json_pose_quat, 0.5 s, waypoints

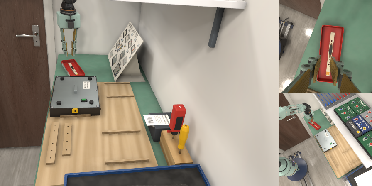R 762 348 125, -1 1 -100, 97 26 -1, 29. Base. Camera 834 -1203 739, 22 84 -49, 98 -19 10
{"arm": {"position": [0.762, 0.348, 0.125], "rotation": [0.005, -0.610, -0.792, 0.000], "gripper": 0.029}, "base": [0.000, 0.000, 0.000]}

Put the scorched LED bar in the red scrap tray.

{"arm": {"position": [0.745, 0.331, 0.167], "rotation": [0.004, -0.610, -0.792, 0.004]}}
